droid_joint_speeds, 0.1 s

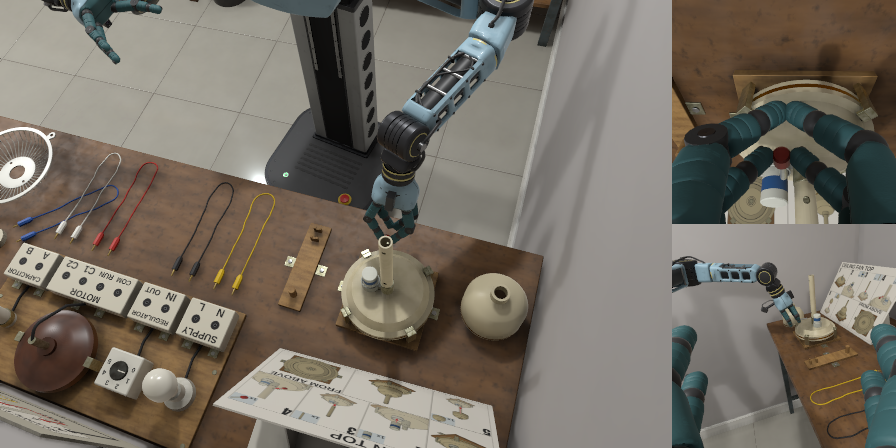R joints 16 37 7 124 118 -74 57, 399 -123 1158, 10 99 -7, 99 -11 -13, 112, tips 19 -66 131, 19 66 131, -19 66 131, -19 -66 131. L joints 51 90 -59 106 79 -64 -62, 470 464 917, 34 5 -94, -16 99 -1, 0, tips 19 8 131, 19 -5 131, -19 -15 131, -19 12 131. Torso joints 683. Base. Camera 883 671 1852, -36 -29 -89, -47 88 -10

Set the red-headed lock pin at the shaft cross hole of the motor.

[0.00, 0.00, 0.00, 0.00, 0.00, 0.00, 0.00, 0.00, 0.000, 0.000, 0.000, 0.000, 0.000, 0.000, 0.000, 0.000, 0.000, 0.000, 0.000, 0.000, 0.04, -0.16, 0.06, -0.29, 0.01, -0.08, -0.19, 1.00, 0.000, 0.000, 0.000, 0.000, 0.000, 0.000, 0.000, 0.000, 0.000, 0.000, 0.000, 0.000, 0.000, 0.000, 0.000, 0.00]
